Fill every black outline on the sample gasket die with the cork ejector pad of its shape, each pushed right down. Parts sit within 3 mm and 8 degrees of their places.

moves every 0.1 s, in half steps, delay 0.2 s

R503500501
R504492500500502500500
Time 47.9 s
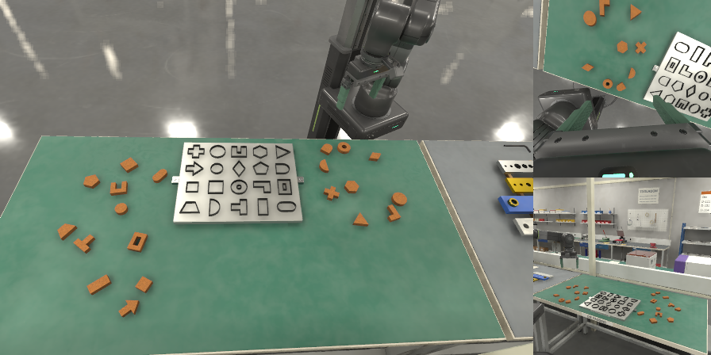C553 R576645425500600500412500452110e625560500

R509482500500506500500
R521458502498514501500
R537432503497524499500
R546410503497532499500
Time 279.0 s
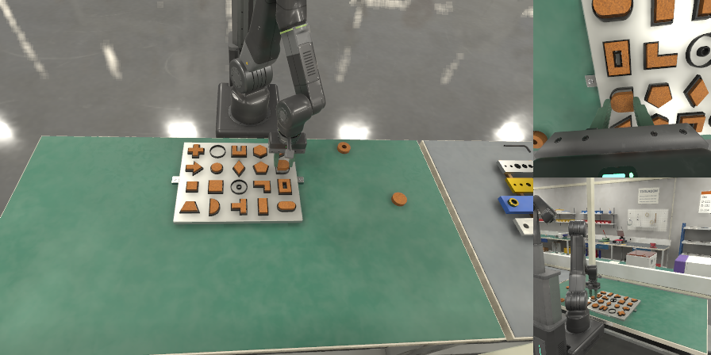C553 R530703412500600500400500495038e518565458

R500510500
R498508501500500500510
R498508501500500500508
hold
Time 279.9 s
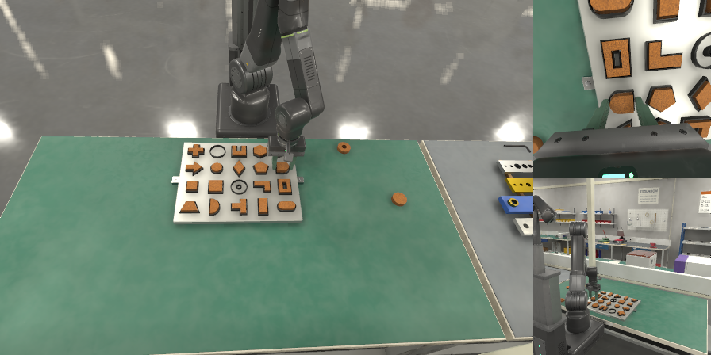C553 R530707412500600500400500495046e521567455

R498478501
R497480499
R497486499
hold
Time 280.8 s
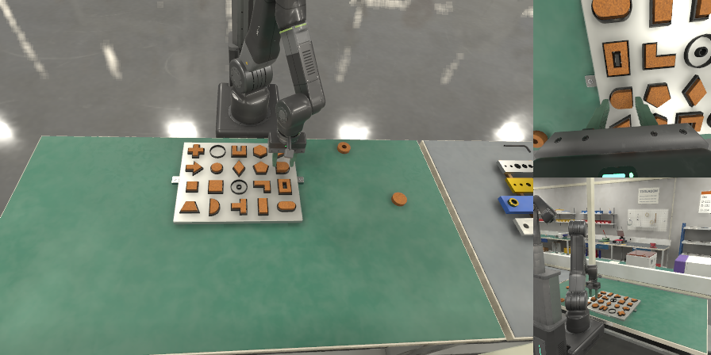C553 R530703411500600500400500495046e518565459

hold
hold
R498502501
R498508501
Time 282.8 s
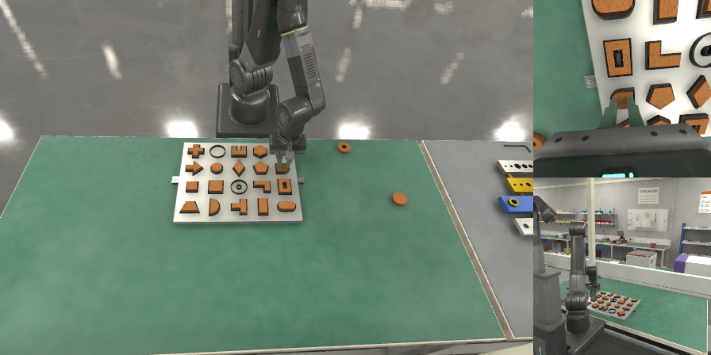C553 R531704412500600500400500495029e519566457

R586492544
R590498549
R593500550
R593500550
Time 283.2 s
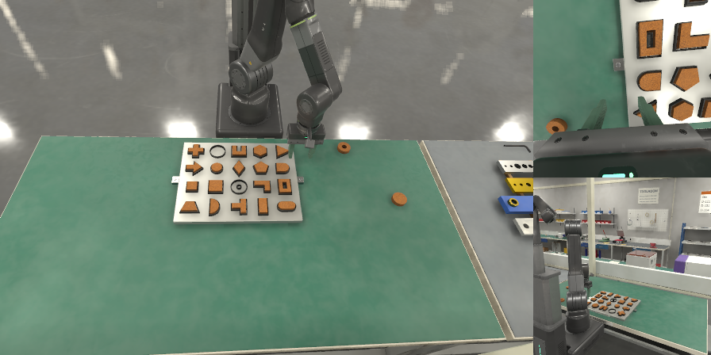C553 R547700420499600500400499495056e521564465

R593500550
R592500548
R590500547
R587500546
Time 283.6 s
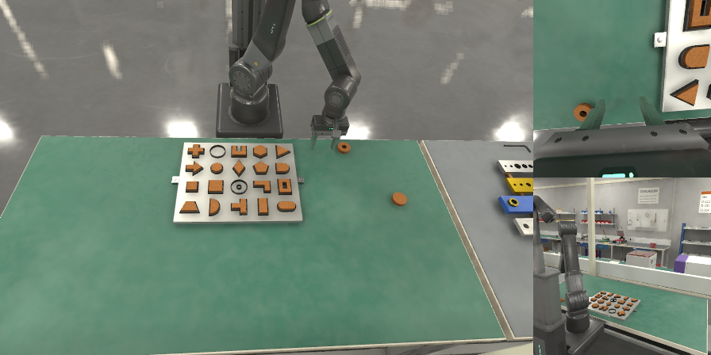C553 R567700431499600500400499495061e529565469

R574504541
R558506531
R535506519
R518502510
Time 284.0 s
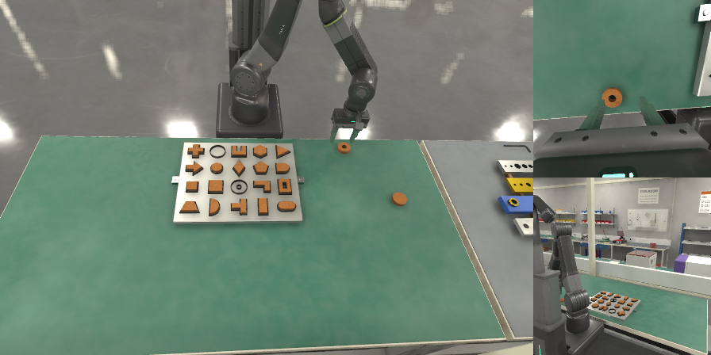C553 R584701440499600500400499495061e538568472

R506500504
hold
hold
hold
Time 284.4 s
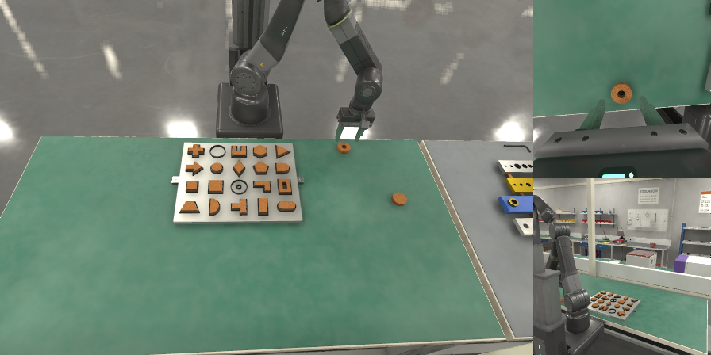C553 R588701442500600500400500495061e541569473

R499506498
R500512500
R502524499
R502534499
R500538500
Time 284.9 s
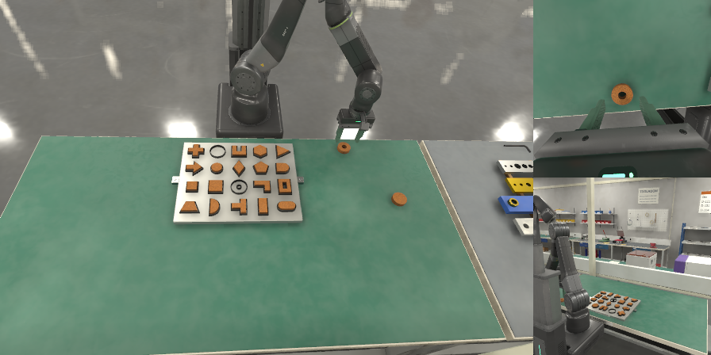C553 R588703442500600500400500495061e543570473

R498534501
R498522501
R498512501
hold
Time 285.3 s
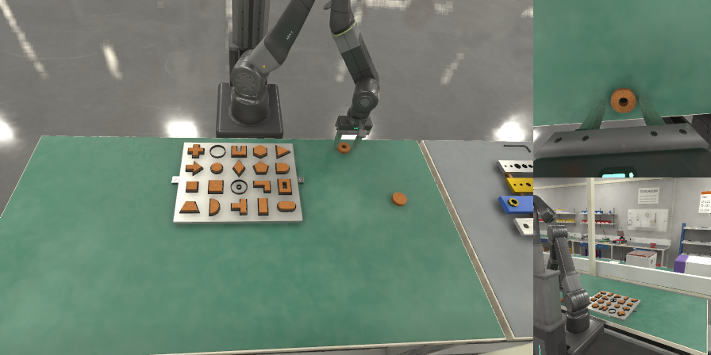C553 R589711442500600500400500495061e549573471

hold
R499498498500498500460
R499498498500498500460
R498500501500500500460
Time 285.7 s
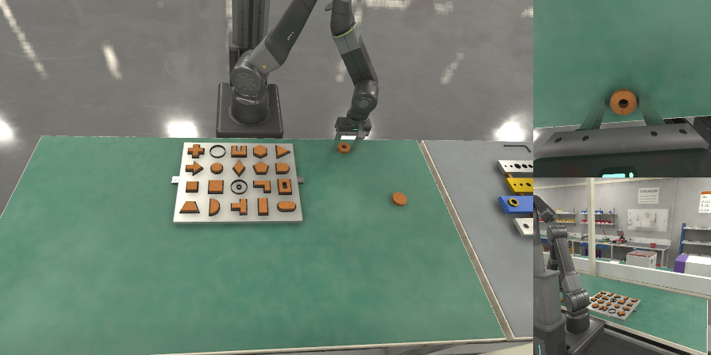C553 R589712442500600500400500495061e551574470

R498500501500500500460
R498500501500500500490
R497500499500500500490
R497500499500500500490
hold
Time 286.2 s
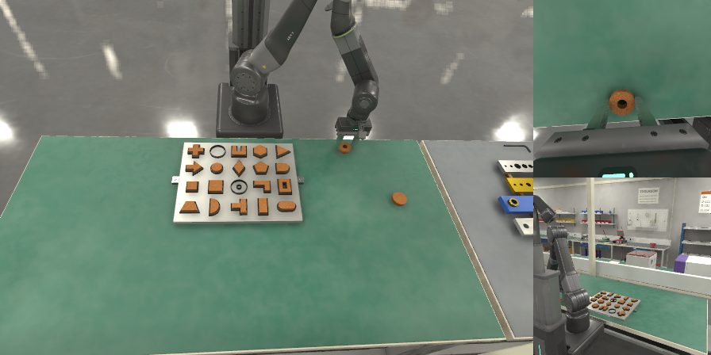C553 R589712442500600500400500494045e551574470

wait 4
R498488501
R495474498
R477456488
R454446477
R431454464
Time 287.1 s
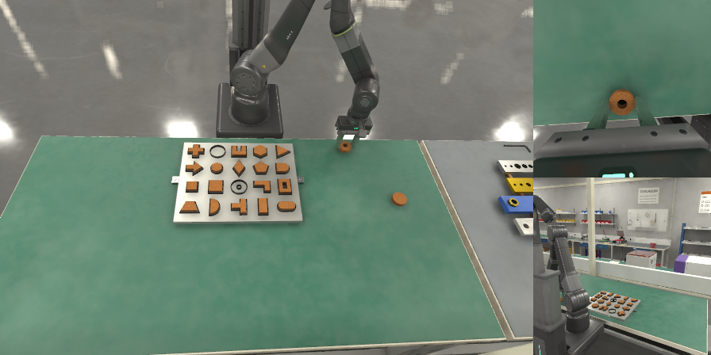C553 R589709442500600500400500494045e548573471

R415468453
R406484448
R403496447
R402500448500500500500
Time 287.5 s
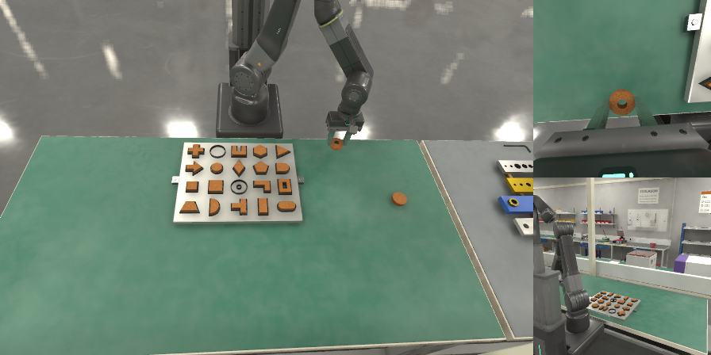C553 R578701436500600500400500494045e534567470

R403500447
R403500447
R403500447
R402500448
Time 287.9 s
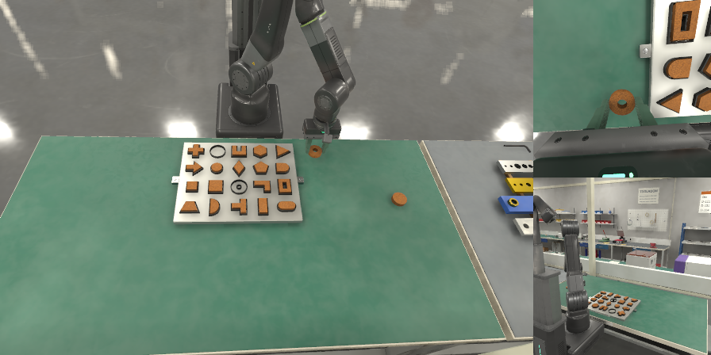C553 R555699423501600501400501494045e525565467

R402500448
R403502447
R403502447
R403500447
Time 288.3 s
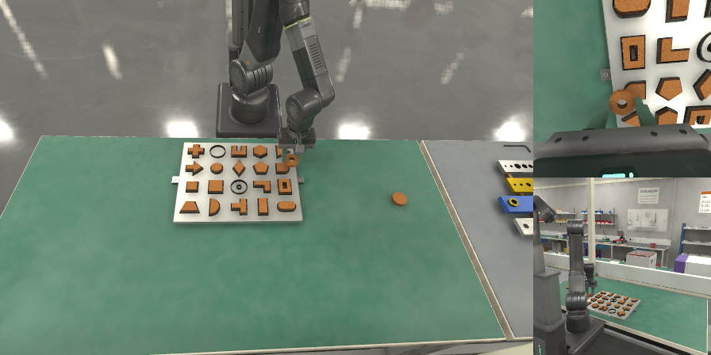C553 R534699412501600501400501494045e517564462

R403500447
R406502448
R410504451
R421508457
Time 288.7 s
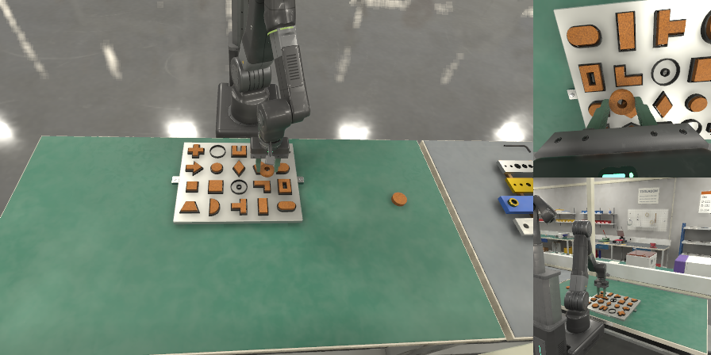C553 R514699401501600501400501494045e511565454

R439512466
R461512478
R479508488
hold
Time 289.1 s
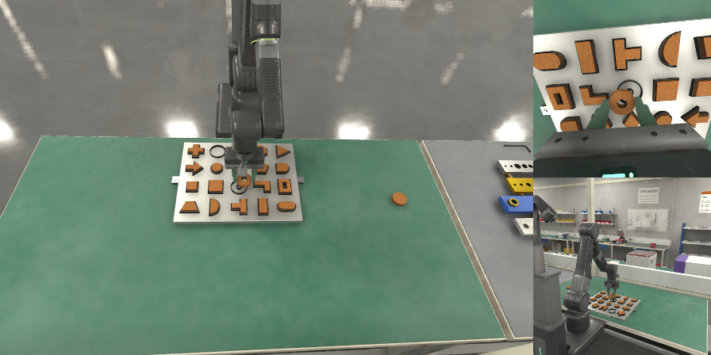C553 R497701392501600501400501494045e506568446

hold
hold
hold
hold
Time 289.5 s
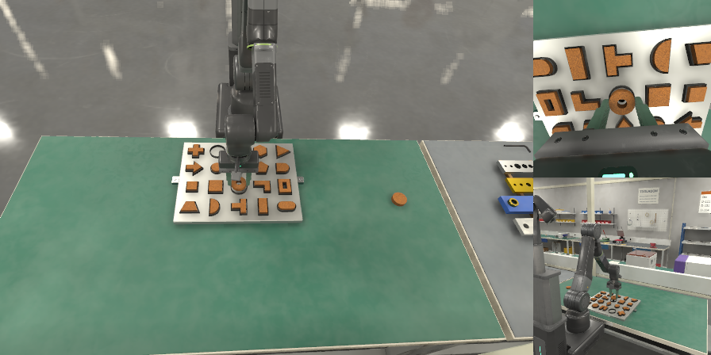C553 R494702391500600500400500494045e505569444

R501498502
R502498504
hold
R501500502
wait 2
R499502503
R499504503
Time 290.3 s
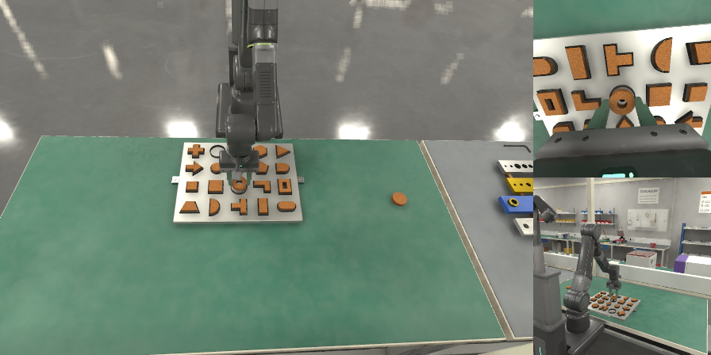C553 R495702391500600500400500494045e505569444

R499510503
R499514503
R499514503
R499512503
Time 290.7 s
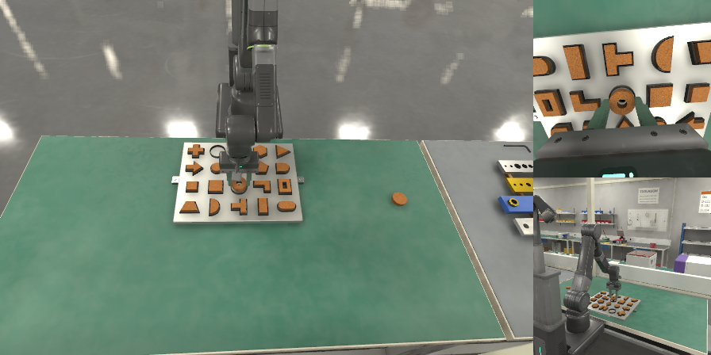C553 R495703391500600501400500494045e505569443

R501508502
R501508502500500500510
R501508502500500500508
hold
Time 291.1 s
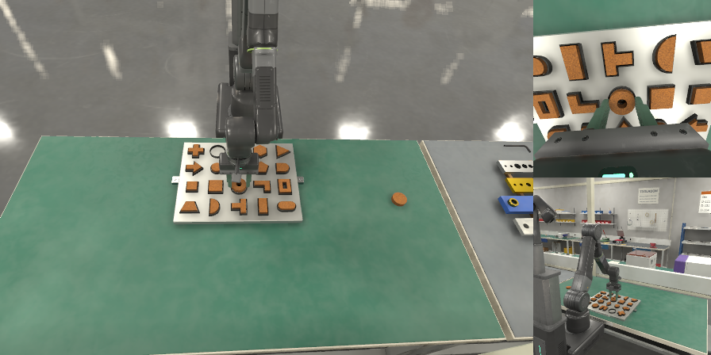C553 R494705391500600500400500494045e505570441

hold
hold
R501486502
R501476502
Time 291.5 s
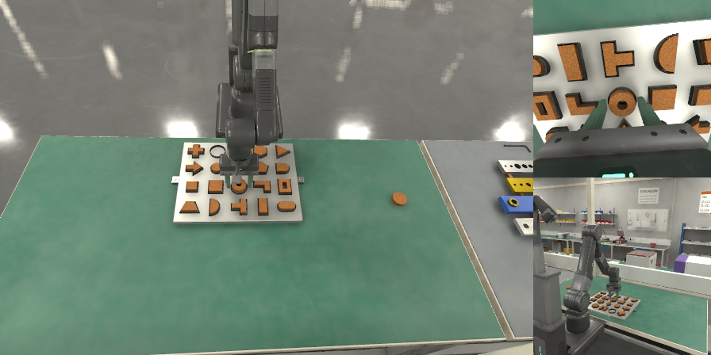C553 R495707391500600500400500494055e505570440

R500480500
R500488500
hold
hold
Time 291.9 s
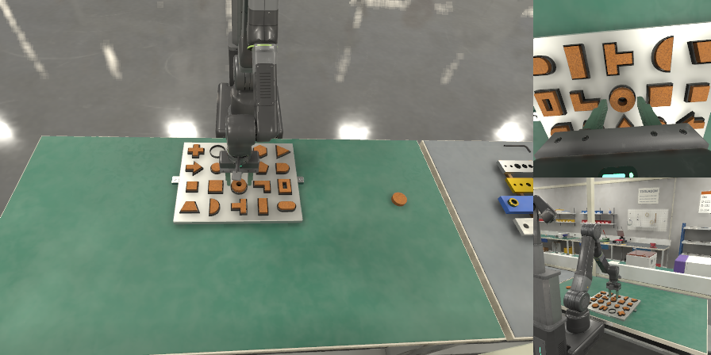C553 R495703391500600500400500494053e505569443

R500500500500500500473
hold
hold
R499498503
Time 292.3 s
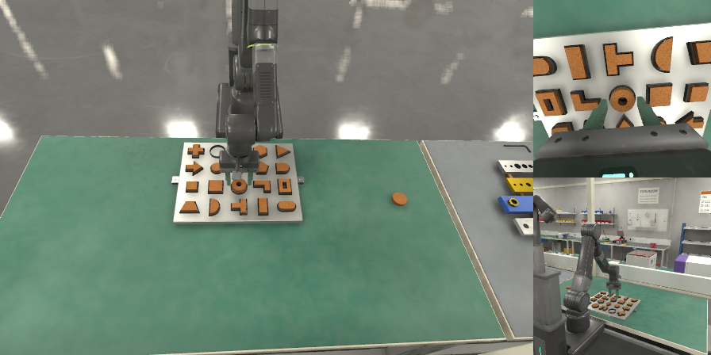C553 R495703391500600500400500494051e505569444

R499500503
R501508502
R501516502
R501516502
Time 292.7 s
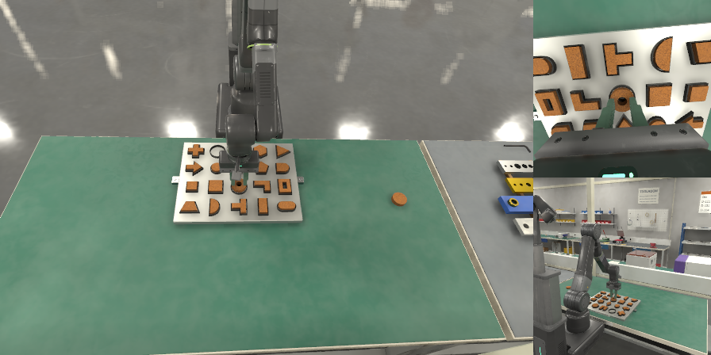C553 R495703391500600500400500494026e505569444

R499516503
R499518503
R500518500
R500522500
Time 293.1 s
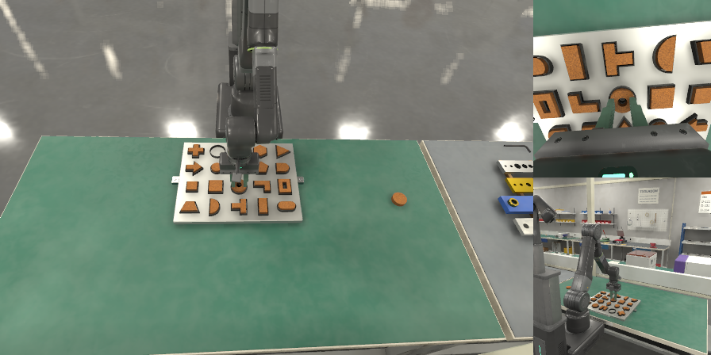C553 R495705391500600500400500494026e505570442

R500526500
R500528500
hold
hold
R500518500
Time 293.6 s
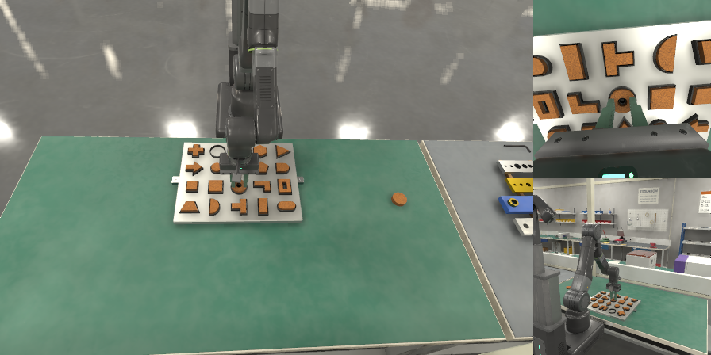C553 R495706391500600500400500494026e505570441

R503506501502500499535
R513486500500502500500
R533468500
R564466500500502500500
R590480499500504500500
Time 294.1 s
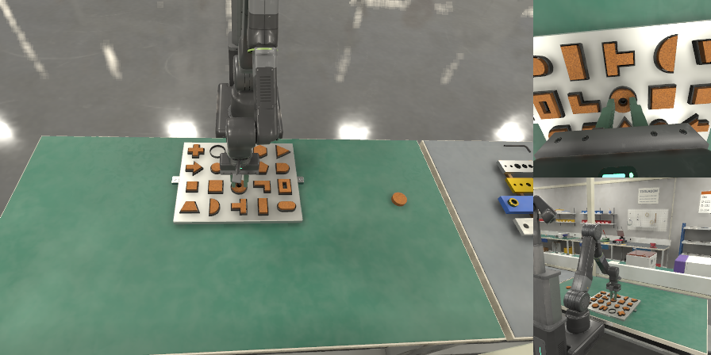C553 R496705391500600500400500495026e506570442

R605494498500506500500
R611498498
R611500498499504498500
R612500500499506498500
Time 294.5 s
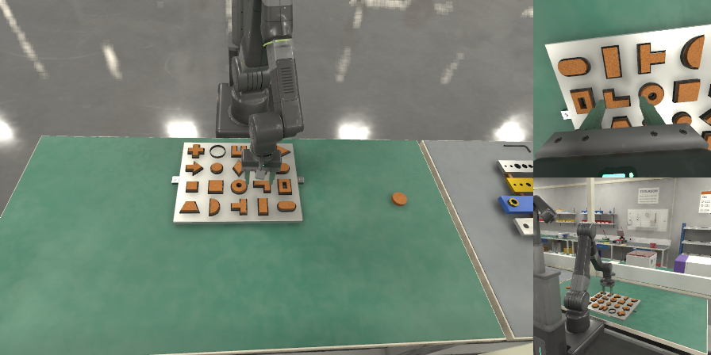C553 R513700391499600500400499498061e512568447

R612500500502506499500
R613498497502506499500
R613498497499506498500
R611500498499504498500
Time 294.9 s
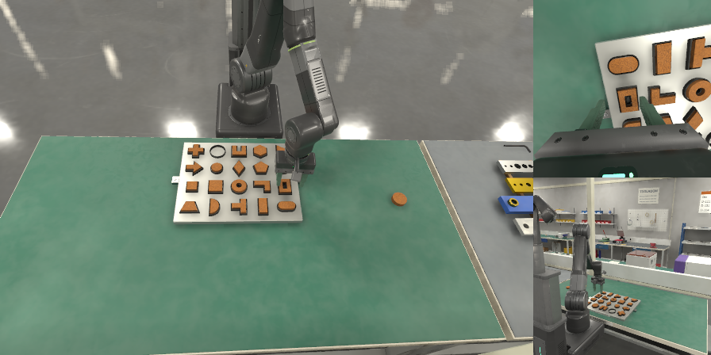C553 R537700390499600500400499501061e523570447

R609500499499504498500
R611500498499506498500
R611500498
R611500498501504497500
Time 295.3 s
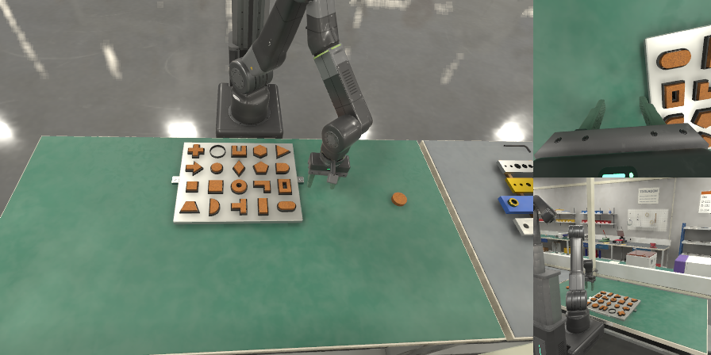C553 R558700390499600500400499505061e534574446

R609498499501506497500
R609498499500506500500
R609498499500506500500
R609500499499504498500
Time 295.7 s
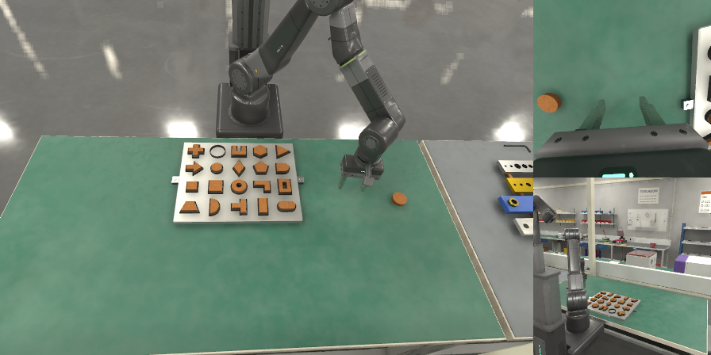C553 R586700389500600500400500509061e546579445

R607500499499504498500
R603500499499504498500
R590502499499504498500
R572504498499504498500
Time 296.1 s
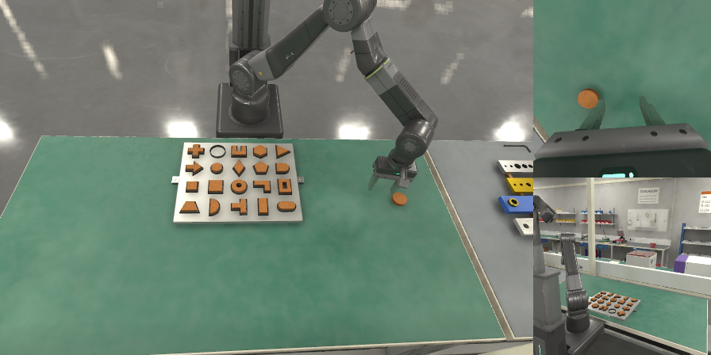C553 R607700388499600500401499512061e559588444

R544504500
R522502501
hold
hold
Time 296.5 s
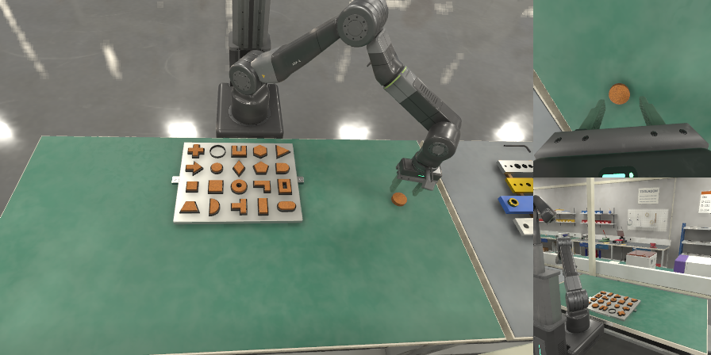C553 R626701388499600500401499515061e568595443

hold
R498498501
R498500501
R498504501
R498512501
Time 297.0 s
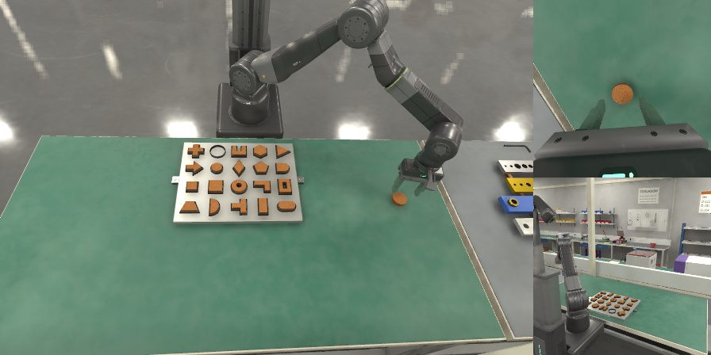C553 R627701388500600500401500515061e568596443

R498524501
R498534501
R498534501
R498530501
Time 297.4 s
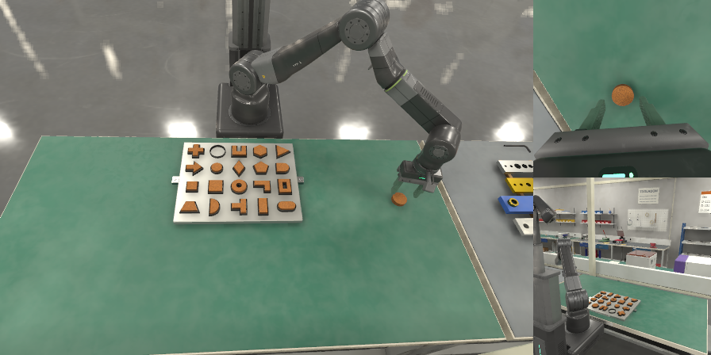C553 R627705388500600500401500515061e569597442

R496520502
R498510501
hold
hold
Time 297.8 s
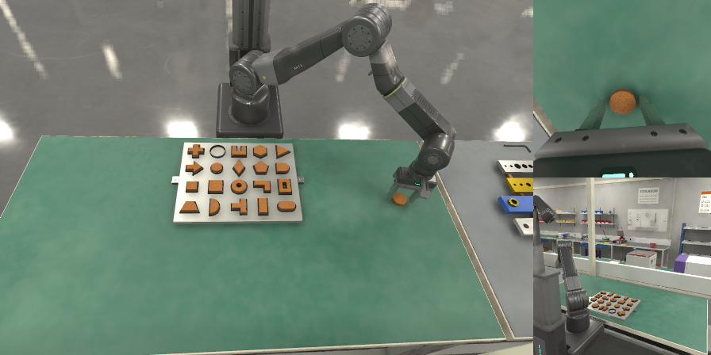C553 R627711388500600500401500515061e572600441

R499498503500500500460
R499498503500500500460
R499498503500500500460
R498498501500500500460
R498498501500500500490
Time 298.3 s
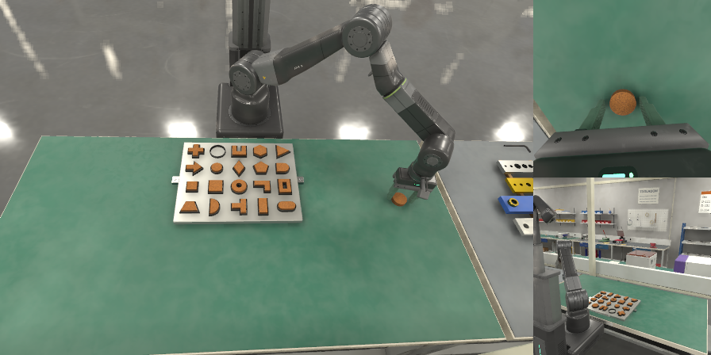C553 R627712388500600500401500515055e572601441

R496498502500500500490
R496498502500500500490
R498498501
hold
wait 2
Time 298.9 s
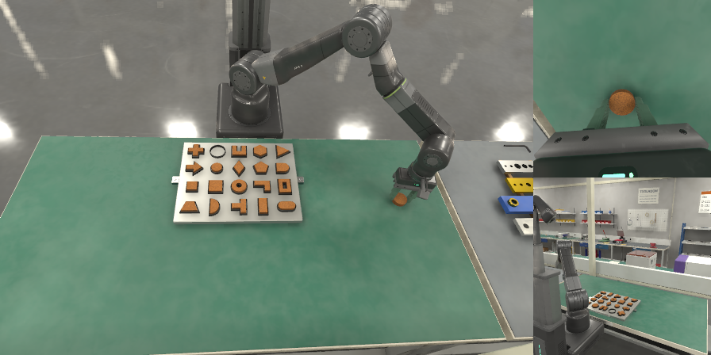C553 R627712388500600500401500515045e572601441

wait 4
R496496502
hold
R496498502
hold
hold
R496486502
R493472503
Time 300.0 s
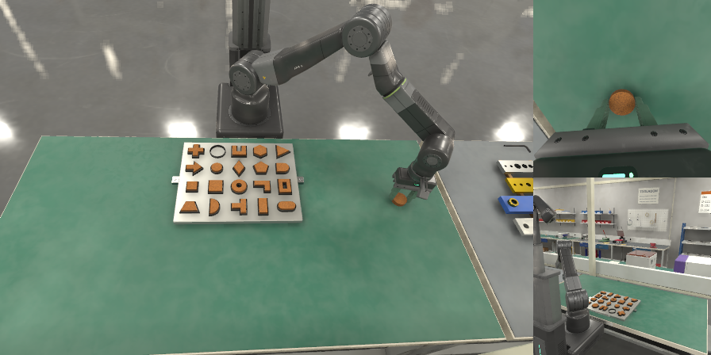C553 R627712388500600500401500515045e572601441

R471452509
R448444515
R421450520
R402468527
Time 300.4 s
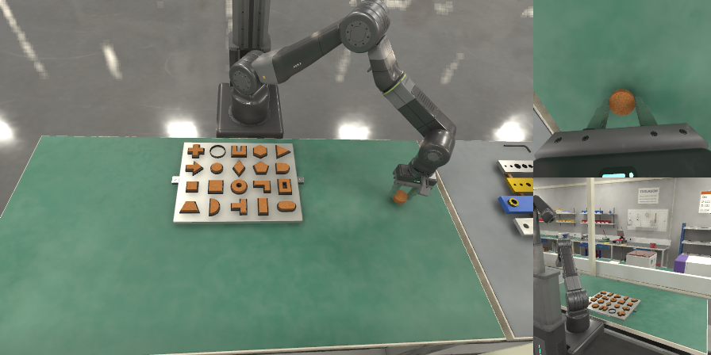C553 R624707388500600500401500515045e569597442

R392484529
R392494529
R392498529
R392498529
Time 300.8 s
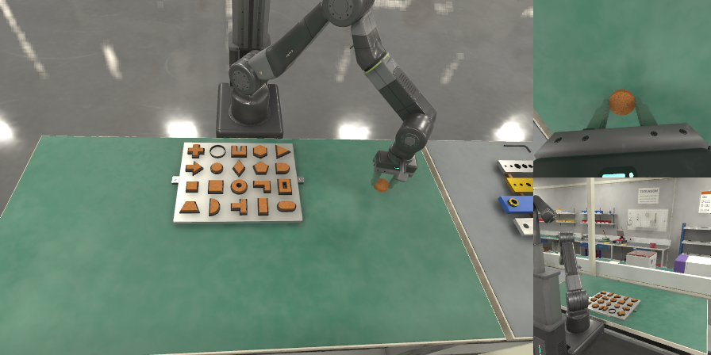C553 R605699393500600500401500515045e555584447

R392498529
R392498529
R392498529
R392498527
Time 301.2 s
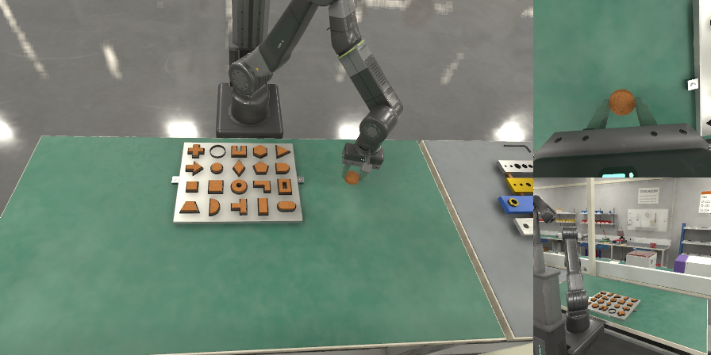C553 R585699399500600500401500515045e543575452

R392498527
R392498529
R392500529
R392500529
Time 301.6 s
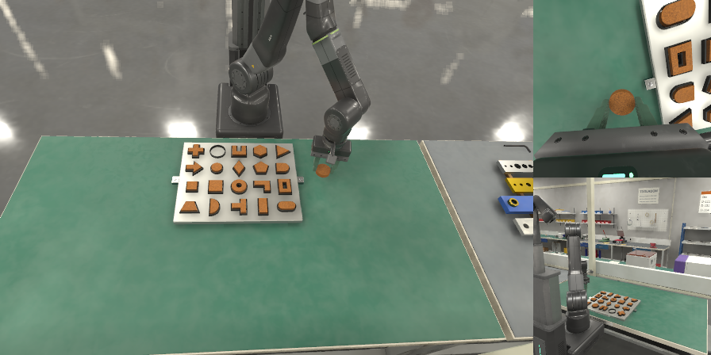C553 R559699405500600500401500515045e530569456

R392498527
R392498527
R392500529
R394500528
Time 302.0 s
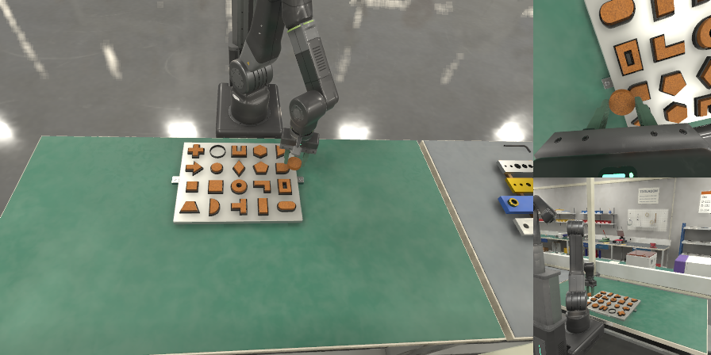C553 R536699411500600500401500515045e518565461

R393498527
R393498527
R392500527
R393500527
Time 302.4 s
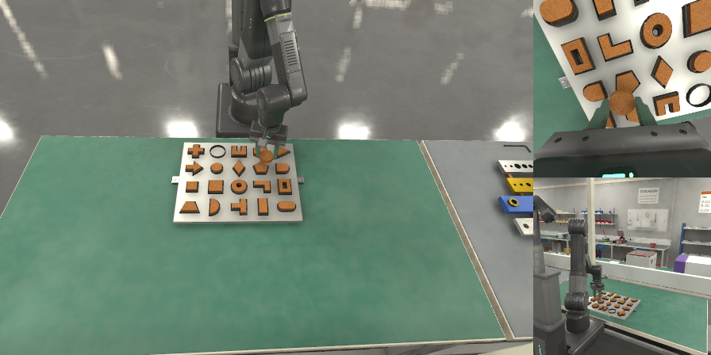C553 R516699417500600500401500515045e509562467

R395500526
R400502526501500502500
R413508522
R431512516
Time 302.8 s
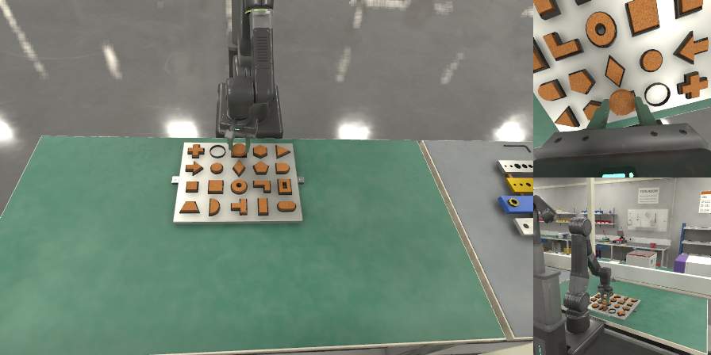C553 R490699423501600500401501515045e502561470

R454510510
R475506503
R491502500
hold
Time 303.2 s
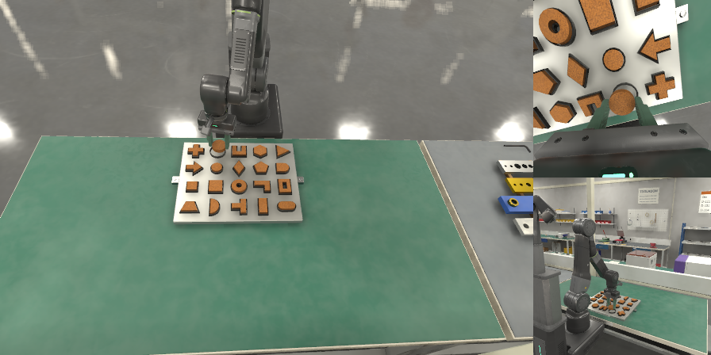C553 R476701427501600500401501515045e497562467

R500500500
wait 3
R502500499
R504502498
hold
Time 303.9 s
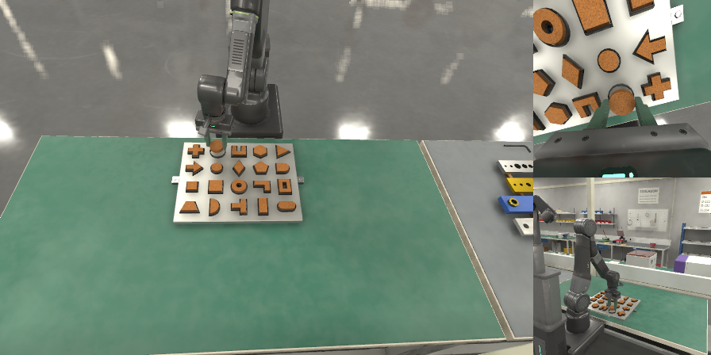C553 R474702428500600500401500515045e497562466

hold
hold
R501502502
R501504502
R501510502
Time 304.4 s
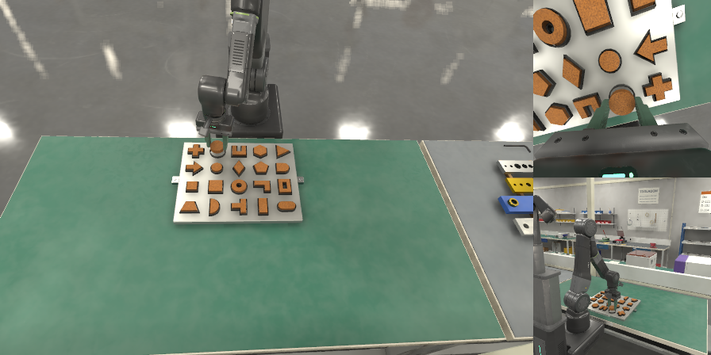C553 R474702427500600500401500515045e497562465

R501516502
R500518500
R500514500
R500508500
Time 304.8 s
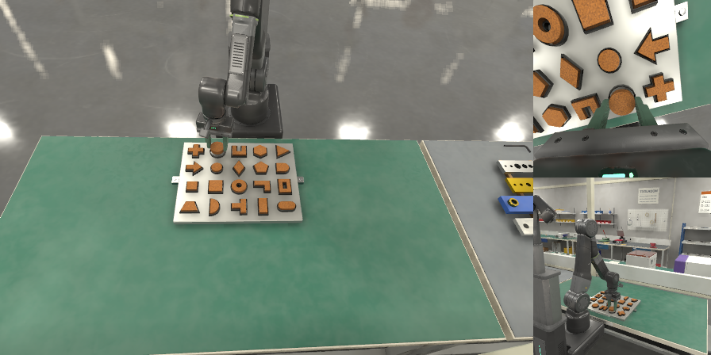C553 R474704428500600500401500515045e496563462

R500506500500500500510
R500506500500500500508
hold
hold
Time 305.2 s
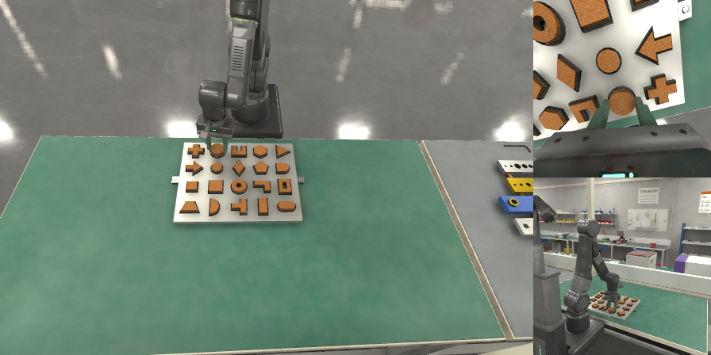C553 R474706427500600500401500515045e496563460

hold
R501488502
R501476502
R502478499
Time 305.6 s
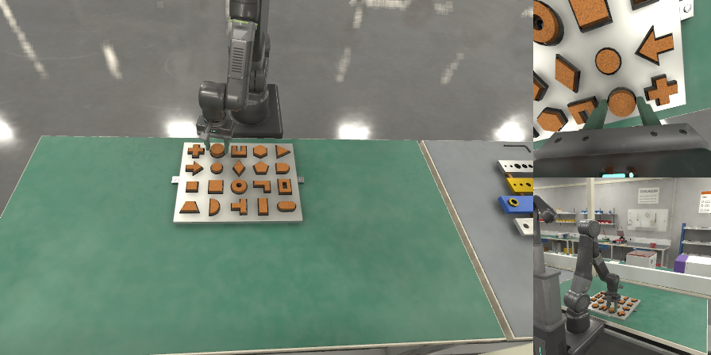C553 R474707427500600500401500515053e496564459

R502488499
R500496500
hold
hold
